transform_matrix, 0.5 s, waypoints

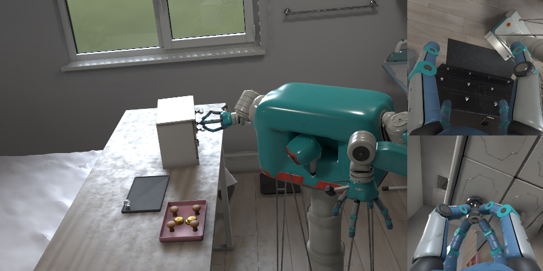R -196 -670 177, 64 -77 0, 33 27 -91, 21, tips 0 -18 122, 17 0 122, 0 17 123, -18 0 122. L 372 257 273, -1 2 -100, 0 -100 -2, 126, tips 0 73 123, 73 0 123, 0 -73 123, -73 0 123. Base. Camera 1484 622 1065, -72 -56 -41, -57 81 -11
right matrix: -0.700 0.327 0.636 -0.196 -0.576 0.269 -0.772 -0.670 -0.423 -0.906 0.000 0.177; gripper: 0.021; thumb: 0.000 -0.018 0.122; index: 0.017 0.000 0.122; middle: 0.000 0.017 0.123; ring: -0.018 0.000 0.122
left matrix: 1.000 -0.001 -0.006 0.372 -0.001 -1.000 0.020 0.257 -0.006 -0.020 -1.000 0.273; gripper: 0.126; thumb: 0.000 0.073 0.123; index: 0.073 0.000 0.123; middle: 0.000 -0.073 0.123; ring: -0.073 0.000 0.123
base: 0.000 0.000 0.000

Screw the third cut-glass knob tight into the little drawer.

right matrix: -0.689 -0.349 0.635 -0.198 -0.564 -0.292 -0.772 -0.669 0.455 -0.890 0.004 0.177; gripper: 0.033; thumb: 0.000 -0.024 0.123; index: 0.022 0.000 0.122; middle: 0.000 0.023 0.123; ring: -0.023 0.000 0.123
left matrix: 1.000 -0.001 -0.006 0.372 -0.001 -1.000 0.020 0.256 -0.006 -0.020 -1.000 0.273
